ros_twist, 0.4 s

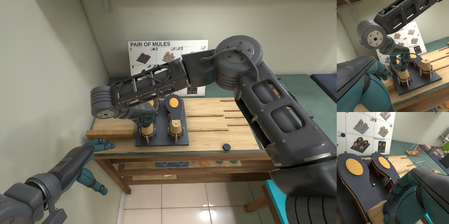R 535 -257 1018, 0 -3 -100, -24 -97 3, 25, tips 15 26 124, 24 65 125, 5 68 125, -10 43 56. L 438 -51 1107, -14 -39 -91, -70 69 -18, 96, tips 15 12 123, 21 -106 124, 4 -106 125, -13 -107 122. Head -46 50. Camera 213 -56 1522, 44 -46 -77, -72 -69 0

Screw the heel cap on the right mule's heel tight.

right_twist: {linear: {x: 0.001, y: -0.001, z: 0.001}, angular: {x: -0.01, y: 0.01, z: -0.08}}
right_gripper: {position: 0.012}
right_thumb: {thumb_x: -0.004, thumb_y: -0.045, thumb_z: 0.011}
right_index: {index_x: 0.003, index_y: 0.023, index_z: 0.005}
right_middle: {middle_x: 0.001, middle_y: 0.024, middle_z: 0.008}
right_ring: {ring_x: 0.000, ring_y: 0.000, ring_z: 0.000}
left_twist: {linear: {x: 0.000, y: -0.001, z: 0.000}, angular: {x: 0.00, y: 0.00, z: 0.00}}
left_gripper: {position: 0.096}
left_thumb: {thumb_x: 0.000, thumb_y: 0.000, thumb_z: 0.000}
left_index: {index_x: 0.000, index_y: 0.000, index_z: 0.000}
left_middle: {middle_x: 0.000, middle_y: 0.000, middle_z: 0.000}
left_ring: {ring_x: 0.000, ring_y: 0.000, ring_z: 0.000}
head: {pan: 0.00, tilt: 0.00}
